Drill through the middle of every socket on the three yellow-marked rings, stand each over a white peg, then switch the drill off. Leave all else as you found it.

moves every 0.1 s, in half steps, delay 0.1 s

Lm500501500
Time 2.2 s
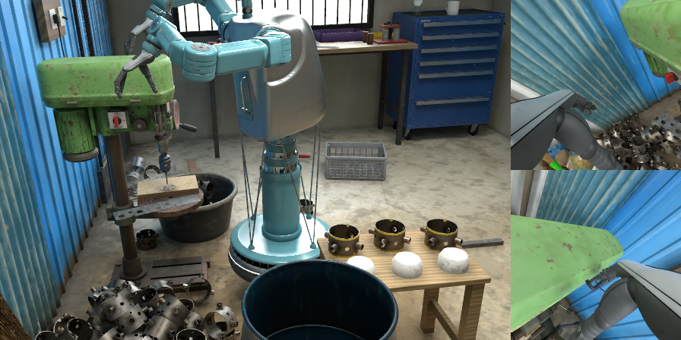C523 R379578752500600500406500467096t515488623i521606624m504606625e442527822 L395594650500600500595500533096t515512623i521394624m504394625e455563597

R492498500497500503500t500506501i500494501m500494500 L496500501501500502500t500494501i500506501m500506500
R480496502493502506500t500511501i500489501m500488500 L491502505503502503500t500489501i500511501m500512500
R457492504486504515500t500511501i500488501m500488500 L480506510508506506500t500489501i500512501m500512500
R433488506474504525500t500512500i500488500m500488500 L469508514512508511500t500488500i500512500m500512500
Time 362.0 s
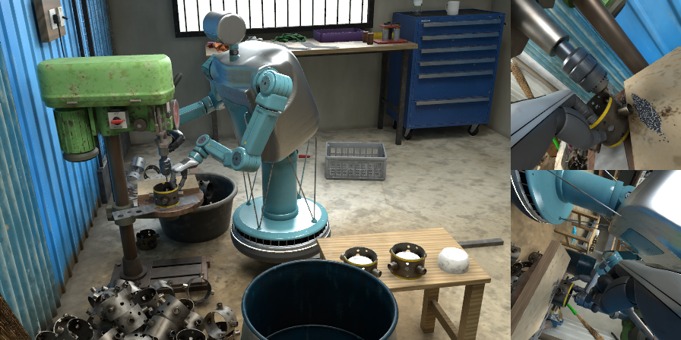C523 R389690771465538414590488458000t514555619i521545624m505537619e445652846 L406713714479595478572530562001t514463624i521450626m504445625e481671683

R412494508502498556500 Lt504487496
R413486510502500556500
R419480510503500551500
R431476508503498545500
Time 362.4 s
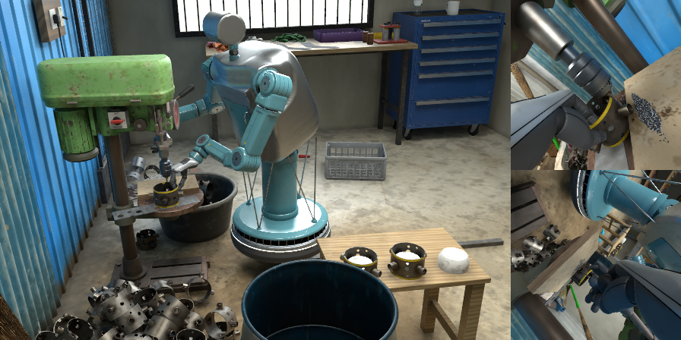C523 R371690771453521414587525458000t514555619i521545624m505537619e437655842 L406713714479595478572530562001t515463624i521450626m504445625e481671683

R450476509502498535500
R467482508503500522500
R483488507502500512500
R488490508e495500497
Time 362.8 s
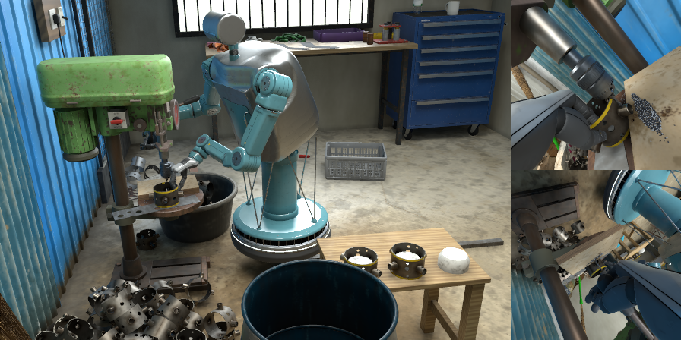C523 R360686771449509414578546458000t514555619i521545624m505537619e433656839 L406713714479595478572530562001t515463624i521450626m504445625e481671683

R488490508
hold
R488490508
R488490508503496503500
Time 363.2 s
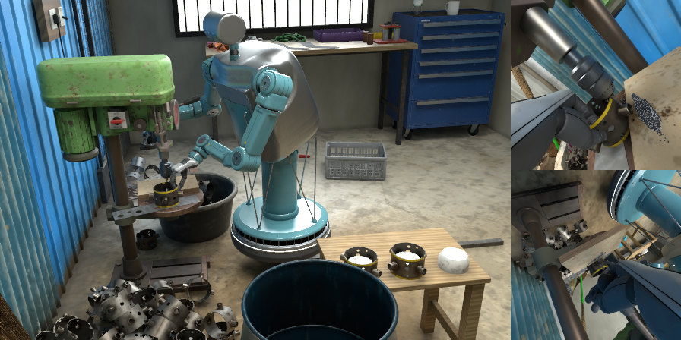C523 R360686772448507415577548457000t514555619i521545624m505537619e434657839 L406713714479595478572530562001t515463624i521450626m504445625e481671683

hold
R488490508
R488490508
R488490508503496503500
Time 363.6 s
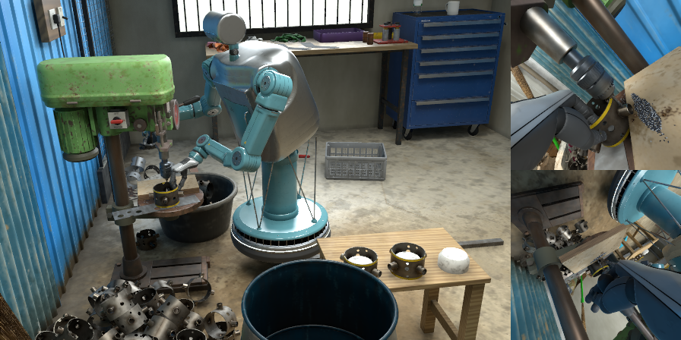C523 R360686772448507415576549457000t514555619i521545624m505537619e434657839 L406713714479595478572530562001t515463624i521450626m504445625e481671683

R488490508
R488490508
R488490508
R488490508
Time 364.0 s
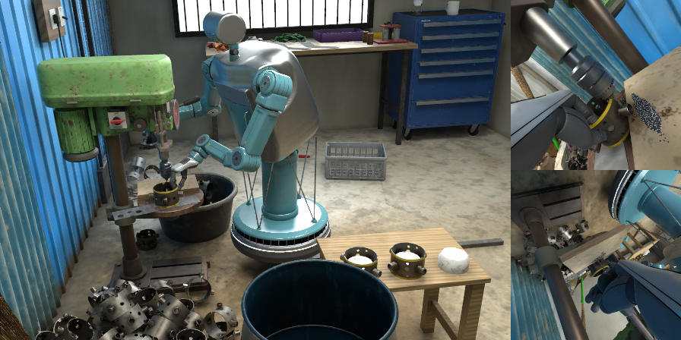C523 R360686772448507415576549457000t514555619i521545624m505537619e434657839 L406713714479595478572530562001t515463624i521450626m504445625e481671683

R488490508503496503500
R488490508
R488490508
R488490508
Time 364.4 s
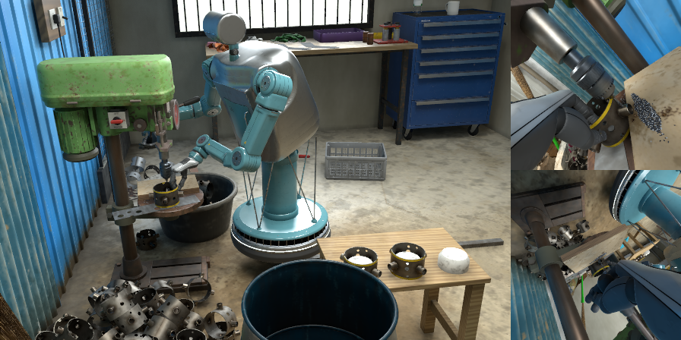C523 R359686772448506415575550457000t514555619i521545624m505537619e434657839 L406713714479595478572530562001t515463624i521450626m504445625e481671683

R488490508
R488490508503498503500
R488488508
hold
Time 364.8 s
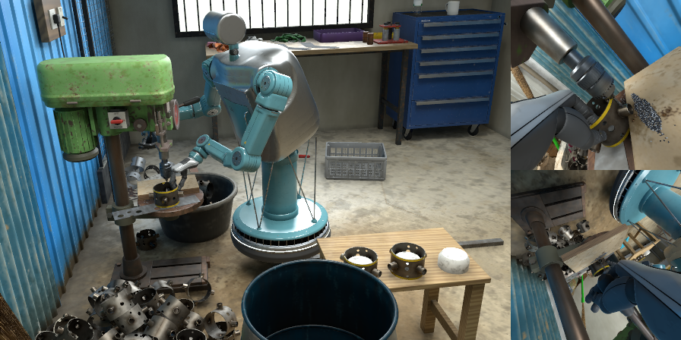C523 R359685772447506415575550457000t514555619i521545623m505537619e434657838 L406713714479595478572530562001t515463624i521450626m504445625e481671683

R486490508
R486488508503496503500 Lm500505497
hold
hold
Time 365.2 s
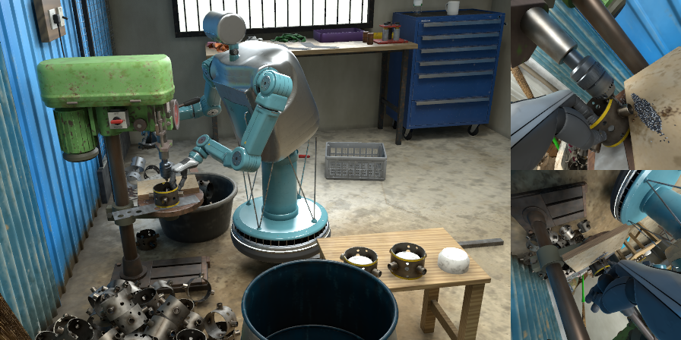C523 R359685772447506415574551457000t514555619i521545624m505537619e434657838 L406713714479595478572530562001t515463624i521450626m504445625e481671683

hold
R486488508503496503500
hold
hold
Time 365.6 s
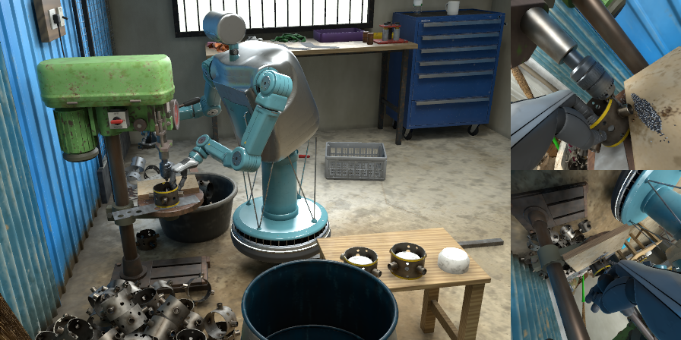C523 R358685772447505415574552457000t514555619i521545623m505537619e434657838 L406713714479595478572530562001t515463624i521450626m504445625e481671683

hold
R486488508503496503500
hold
hold
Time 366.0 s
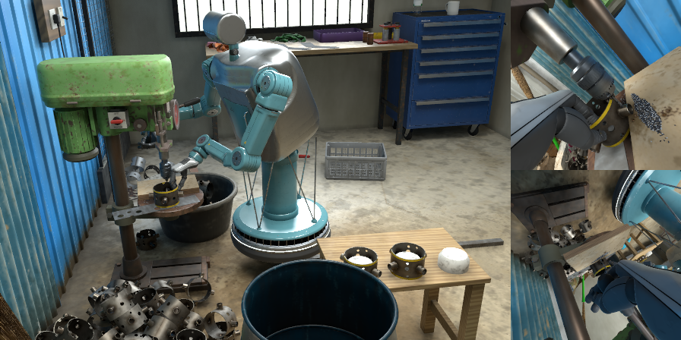C523 R358685772447505415574552457000t514555619i521545623m505537619e434657838 L406713714479595478572530562001t515463624i521450626m504445625e481671683

hold
R486488508503496503500
hold
hold
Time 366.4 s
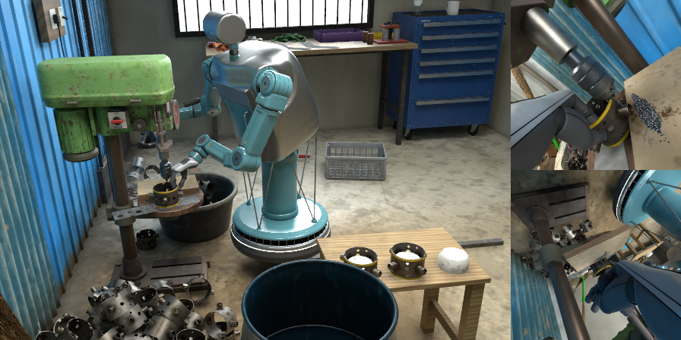C523 R358685772447504415573553457000t514555619i521545623m505537619e434657838 L406713714479595478572530562001t515463624i521450626m504445625e481671683

R486488508
hold
R486488508503496503500
hold
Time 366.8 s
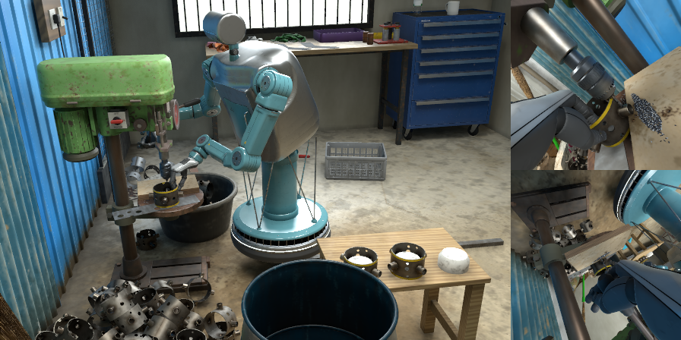C523 R358684772447504415573553457000t514555619i521545623m505537619e434657838 L406713714479595478572530562001t515463624i521450626m504445625e481671683

R498494507i496477486
hold
hold
hold
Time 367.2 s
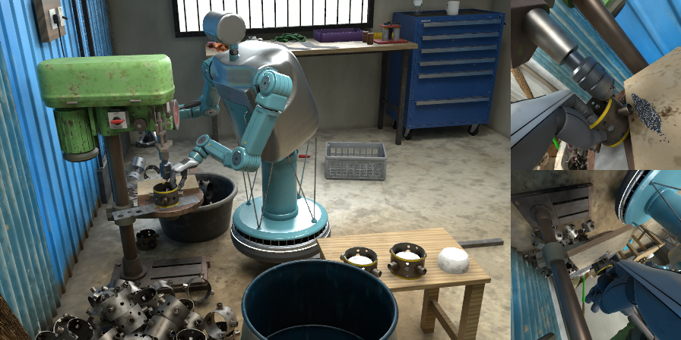C523 R356683772448503415572555458000t514555619i521544623m505537619e432657838 L406713714479595478572530562001t515463624i521450626m504445625e481671683

hold
hold
hold
hold
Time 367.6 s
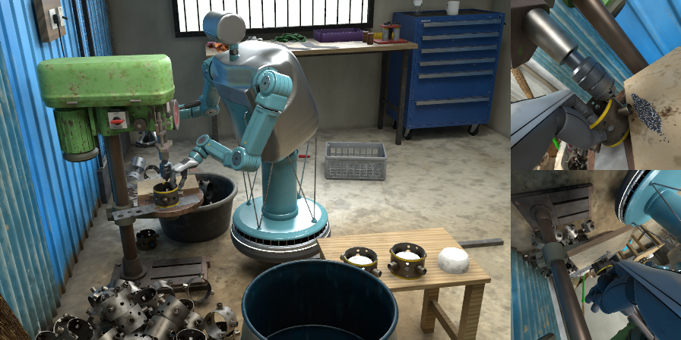C523 R356683772448503415572555458000t514555619i521545623m505537619e432657838 L406713714479595478572530562001t515463624i521450626m504445625e481671683

hold
R525508507503498482500
R552520507501498462500t505518489i497481489m500499500 Lt505482493i499507497m500506497
R588526507500498439500t505514493i497484492m500501501 Lt505480493
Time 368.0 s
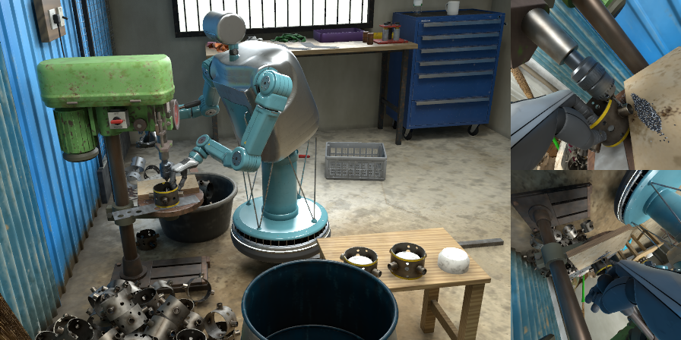C523 R357685772448506415575552458000t514555619i521544623m505537619e432657838 L406713714479595478572530562001t515463624i521450626m504445625e481671683

R615524507501498420500t504511495i497486493m500502502 Lt505481493
R633508506500498410500t504508496i498486493m500503502 Li499507497
R642486507501496406500t503507497i497486493e555468536 L500504500500500500500t504485495i499505498m500505498
R640462506500496404500t503506497i497487494m500503502e553458538 Lt501495499i500502500m500502500
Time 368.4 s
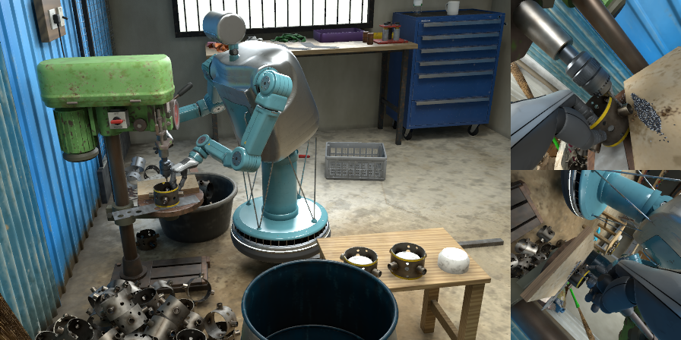C523 R380691771457529415590507457000t514554619i522546624m505538620e442654844 L406713714479595478572530562000t514463624i521450625m504445625e481671683

R629442505500496404500t503505498m500504503e548450540 Lt500501500i500499500m500499500
R604434506499496415500t503504498i497488495 L500502500t500501500i500498501m500499500
R580434507498494430500 L500500500499502502500t501502500i500498500m500498499
R552446507498494451500t502504499 L502490501495518510500t501503500i500497501m500498500
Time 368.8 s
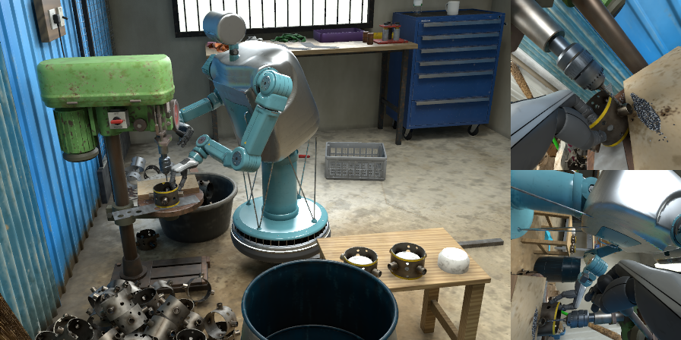C523 R408682771483549414576450457000t514554619i523547625m505538620e453645851 L406713714480596479573529562003t514464624i521449626m504443625e481671683

R530462508498496467500t502504499 L506482500493534517500t501506500i500493500m500494500e514500442
R513480509499496482500 L508480493496542514500t500506500i500489500m500494500e516494420
L510484484497548505500t500503500i500492499m500497500e517486405
L511490474500560500500t501500500e520472385
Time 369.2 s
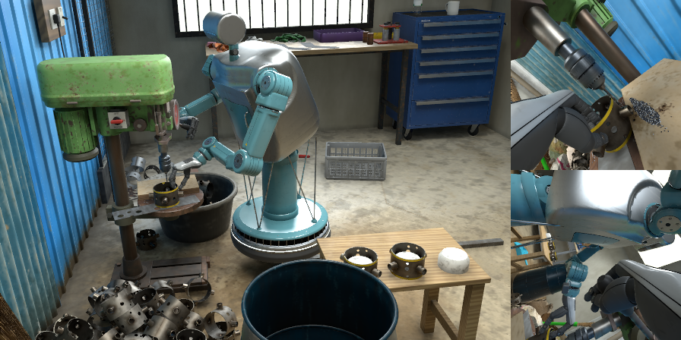C523 R416675771497551414561433458000t515553620i524547625m505538620e456640854 L407710714467593481581538545013t515469624i521443626m504438625e483671673

L509496466500570500500t501499500e521452368
L503498461500580500500e517428361
L498500459501588498500e506408369
L492502459501590498500e490398390
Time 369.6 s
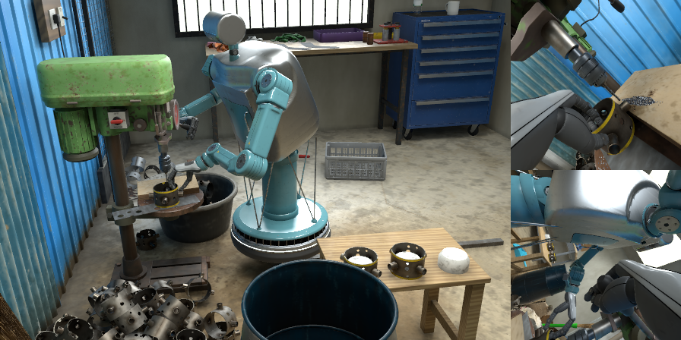C523 R416675771498551414561433459000t515553620i524547625m505538620e456640853 L408709708462592498592538500016t515469624i521438626m504438625e487661646

L485504458504590499500e467396420
Rt503504498 L480508462504584499500
L476512468501578498500t500497500i500503500m500502500
L476514476501566498500t500495500i500505500m500504500
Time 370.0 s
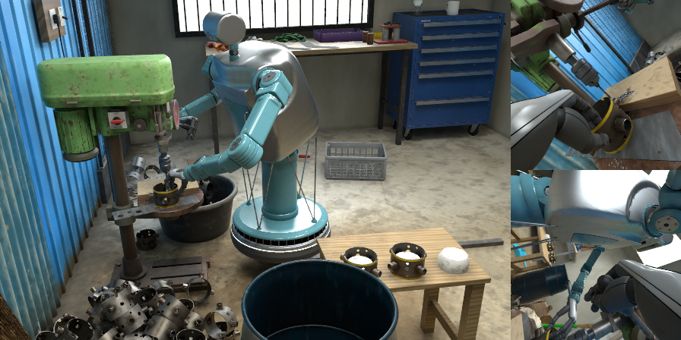C523 R416675771498551414561433459000t515553620i524547624m505538620e456640853 L406710700469592522574538445016t515469624i521438626m504438625e482641629

R500494508 L478512482499550498500i500506500m500505500
L486508489499528498500t500496500i500506500m500505500
Lt500496500i500506500m500502500
L500500500500502500500t500496500m500499500
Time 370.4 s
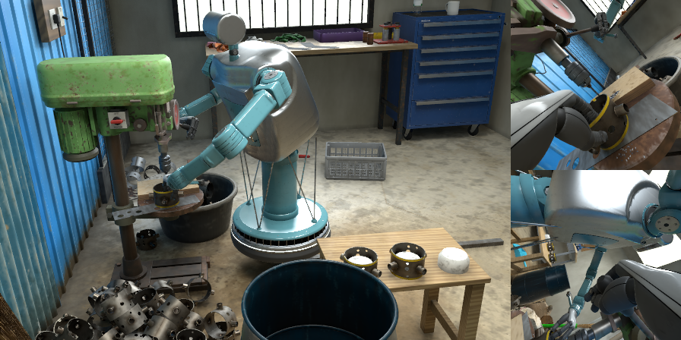C523 R416675771498551414561432459000t515553619i524546624m505538620e456640854 L403713697480593532549538421007t516464624i521443626m504442625e470634632

Lt500496500i500501499
Lt500499500i500504499m500501500
Lt500494498i500507498m500504499
Lt501488495i499512496m500506498
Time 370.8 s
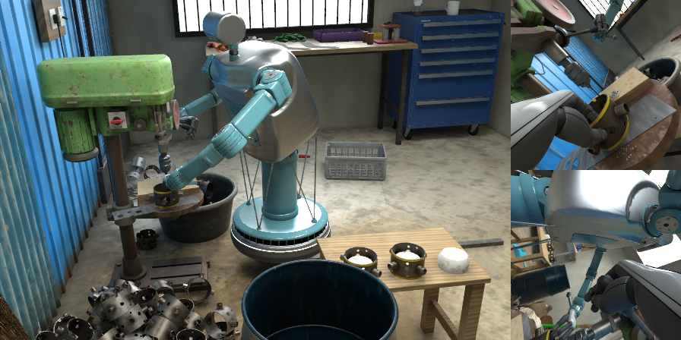C523 R416675771498551414561432459000t515553619i524546624m505538620e456640853 L403713697480593532548538421003t516462625i521445626m504442625e470634632

Lt501484493i499514494m500506497
Rt504504499 L500498500505500503500i499512495
L501496498510500505500t502483494
L502492493511500507500t501488496i499507497m501503499
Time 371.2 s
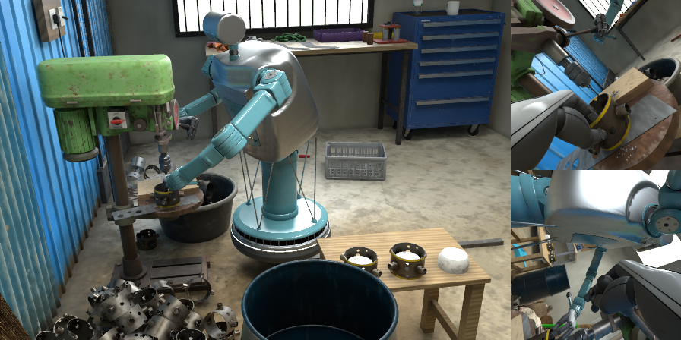C523 R416675771498551414561432459000t515553619i524546624m505538620e456640853 L403713697480592533548539421000t515461624i522449625m504445624e470635632

L502490491509496508500t502487496i499508497
L508492491506480507500t502485495i498509497m500504499
L519494492505462503500t503483494m500505498
L525490501503444503500t503482493i499510496m500506497
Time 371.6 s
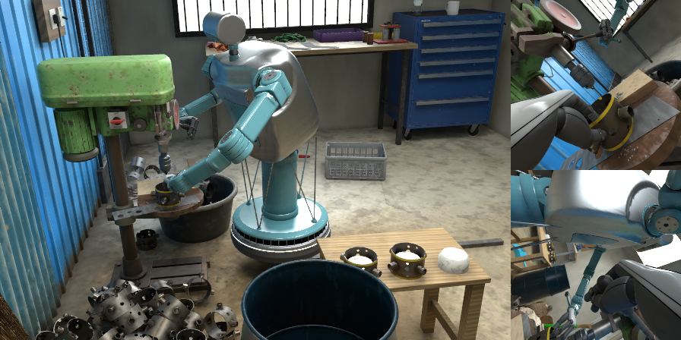C523 R416675771498551414561432459000t515553620i524546624m505538620e456640853 L403712695474589537551545427001t514462624i522449625m504444626e477639630

L527488513503430503500
L525492526501422502500e617606556
Rt505505498 L519496534499416502500e600614597
L511496543499412504500e575614636
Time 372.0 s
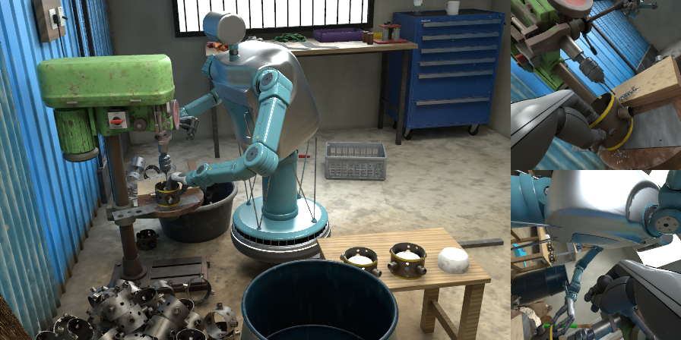C523 R416675771498551414561432459000t515553620i524546624m505538620e456640853 L408711697459589521579546459000t514462624i522449625m504444625e498654633

L505496544501408504500t504483494m500506497e549600663
L498496542501412504500e519576674
L493494540499420504500e486548661
L492496536497432503500e468524635
